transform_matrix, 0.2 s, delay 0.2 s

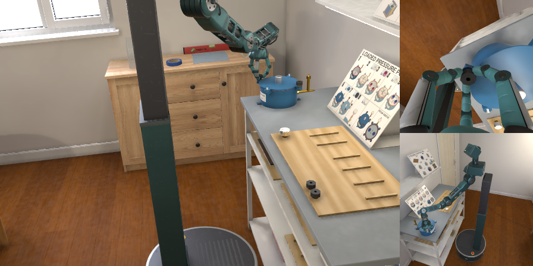R 404 455 118, -1 0 -100, 56 -83 0, 24, tips 0 -17 150, 20 11 152, -18 11 152. Base. Camera -77 -1428 782, 8 89 -45, 99 -12 -8
matrix: 0.825 0.564 -0.006 0.404 0.565 -0.825 0.001 0.455 -0.004 -0.004 -1.000 0.118; gripper: 0.024; thumb: 0.000 -0.017 0.150; index: 0.020 0.011 0.152; middle: -0.018 0.011 0.152
base: 0.000 0.000 0.000

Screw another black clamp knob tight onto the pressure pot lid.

matrix: 0.989 -0.149 -0.003 0.403 -0.149 -0.989 0.004 0.455 -0.004 -0.003 -1.000 0.119; gripper: 0.009; thumb: 0.000 -0.005 0.144; index: -0.001 -0.001 0.139; middle: 0.003 -0.001 0.139
